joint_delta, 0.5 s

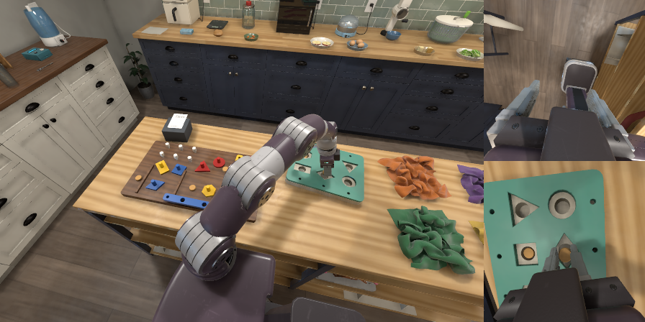R joints 123 58 12 55 -24 47 77, -305 -636 67, -34 3 -94, 6 100 0, 25. L joints 10 0 15 129 0 36 -10, 315 231 187, 0 0 -100, 0 -100 0, 94. Torso joints 722. Base. Head -78 51. Camera -46 -76 752, 13 -61 -78, -98 -21 0

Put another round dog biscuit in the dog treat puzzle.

R500511505496495490507497 B500500500
